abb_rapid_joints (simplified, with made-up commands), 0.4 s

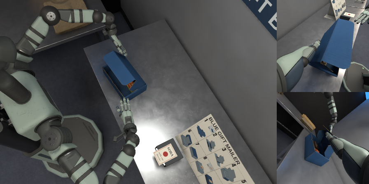R joints 109 90 48 120 12 -28 -116, 405 -226 937, 22 47 -86, 38 77 52, 25, tips 47 87 63, 22 120 81, 4 129 86, -15 122 82. L joints 116 18 37 65 15 -64 -34, 544 100 1004, -65 -19 -73, -65 65 40, 25, tips 47 -87 62, 22 -121 81, 3 -129 85, -15 -122 82. Torso joints 735. Base. Camera 221 -534 2097, 26 29 -92, 81 -59 4
T_ROB_R: MoveAbsJ [109.3,89.9,48.1,119.9,12.3,-28.0,-115.9], v10, fine, tool0;
T_ROB_R: g_MoveTo 24.8;
T_ROB_R: Set_thumb [46.8,87.0,62.6];
T_ROB_R: Set_index [22.4,120.3,81.3];
T_ROB_R: Set_middle [3.7,128.5,85.9];
T_ROB_R: Set_ring [-14.7,122.3,81.5];
T_ROB_L: MoveAbsJ [116.5,18.3,36.8,64.5,15.4,-64.1,-34.4], v10, fine, tool0;
T_ROB_L: g_MoveTo 24.9;
T_ROB_L: Set_thumb [47.1,-87.1,62.4];
T_ROB_L: Set_index [22.2,-120.7,81.4];
T_ROB_L: Set_middle [3.5,-128.5,85.3];
T_ROB_L: Set_ring [-15.2,-121.6,82.3];
Set_torso [735.3];
Set_base [0.0,0.0,0.0];

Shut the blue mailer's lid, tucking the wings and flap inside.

T_ROB_R: MoveAbsJ [107.4,84.2,46.1,129.8,6.5,-12.8,-112.5], v200, fine, tool0;
T_ROB_R: g_MoveTo 24.2;
T_ROB_R: Set_index [22.8,119.7,81.4];
T_ROB_R: Set_middle [3.6,128.5,85.9];
T_ROB_R: Set_ring [-14.8,123.5,80.5];
T_ROB_L: MoveAbsJ [116.4,24.5,36.4,75.8,11.1,-53.9,-40.0], v150, fine, tool0;
T_ROB_L: Set_thumb [47.0,-87.1,62.4];
T_ROB_L: Set_middle [3.8,-128.5,86.0];
T_ROB_L: Set_ring [-15.2,-121.7,82.2];
